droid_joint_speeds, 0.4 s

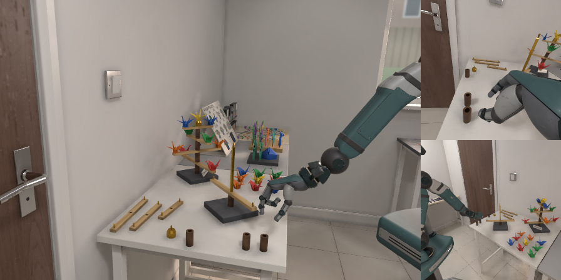R joints -68 14 132 -17 43, 220 493 91, -25 46 -85, 81 58 7, 20, tips 15 23 125, 15 71 125, 6 44 74. Torso joints 480. Base. Camera -551 899 506, 94 -27 -23, -27 -96 3

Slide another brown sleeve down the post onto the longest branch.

[-0.07, 0.10, 0.02, -0.09, 0.25, 0.80, 0.000, 0.000, 0.000, 0.000, 0.000, 0.000, 0.000, 0.000, 0.000, 0.000, 0.000, 0.000, 0.000]
